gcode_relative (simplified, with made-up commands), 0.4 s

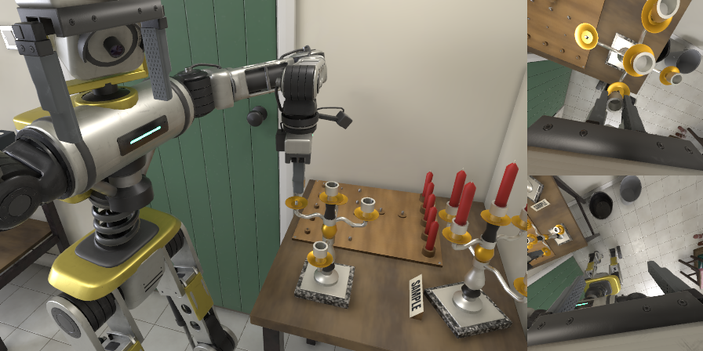R 286 -188 533, 0 0 -100, 0 -100 0, 110. L 324 184 251, 0 0 -100, 32 -95 0, 26. Base. Camera 571 -433 648, -41 77 -50, 89 45 -3

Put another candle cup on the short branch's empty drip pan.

T2 G91 G1 X-4.6 Y-11.2 Z-5.5 A0.3 B-0.1 C3.9 S19.8
